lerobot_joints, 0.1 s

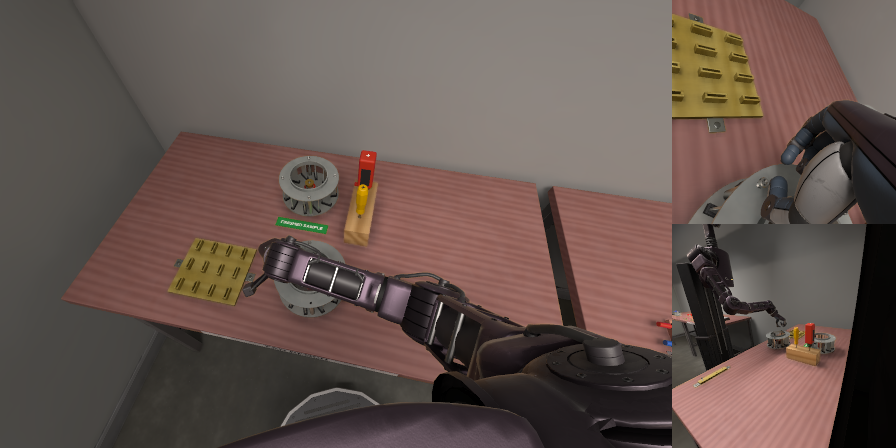R joints 28 11 -61 84 4 -64 45, 465 49 124, -3 -3 -100, 96 29 -4, 6, tips 14 26 90, 15 52 92, 6 36 62, -8 34 56, -18 33 50. Torso joints 909. Base. Head -14 56. Camera 119 -17 798, 54 -13 -83, -23 -97 0
{"j1.pos": 27.6, "j2.pos": 10.9, "j3.pos": -60.8, "j4.pos": 83.9, "j5.pos": 4.4, "j6.pos": -63.8, "j7.pos": 45.1, "grip.pos": 7, "thumb_x.pos": 14.2, "thumb_y.pos": 26.1, "thumb_z.pos": 90.5, "index_x.pos": 14.7, "index_y.pos": 52.4, "index_z.pos": 92.0, "middle_x.pos": 5.7, "middle_y.pos": 36.3, "middle_z.pos": 62.3, "ring_x.pos": -7.9, "ring_y.pos": 34.0, "ring_z.pos": 55.5, "little_x.pos": -17.7, "little_y.pos": 32.6, "little_z.pos": 50.1, "t1.pos": 909.5, "forward.pos": 0.0, "left.pos": 0.0, "turn_left.pos": 0.0, "pan.pos": -13.5, "tilt.pos": 56.5}

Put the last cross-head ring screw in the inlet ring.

{"j1.pos": 27.5, "j2.pos": 11.2, "j3.pos": -60.7, "j4.pos": 84.2, "j5.pos": 4.6, "j6.pos": -63.6, "j7.pos": 45.0, "grip.pos": 8, "thumb_x.pos": 14.3, "thumb_y.pos": 26.1, "thumb_z.pos": 90.5, "index_x.pos": 14.5, "index_y.pos": 52.4, "index_z.pos": 91.9, "middle_x.pos": 5.7, "middle_y.pos": 36.3, "middle_z.pos": 62.4, "ring_x.pos": -7.9, "ring_y.pos": 34.0, "ring_z.pos": 55.6, "little_x.pos": -17.4, "little_y.pos": 32.7, "little_z.pos": 49.5, "t1.pos": 909.5, "forward.pos": 0.0, "left.pos": -18.2, "turn_left.pos": 1.9, "pan.pos": -13.5, "tilt.pos": 56.5}
